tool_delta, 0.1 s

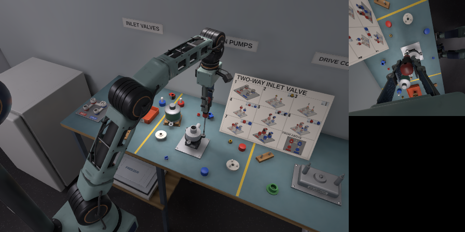R 120 615 738, 1 100 0, -51 1 -86, 31. Base. Camera 868, -1 68 74, 100 2 0

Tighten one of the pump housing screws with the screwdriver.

R500499500500500444469 B500500500
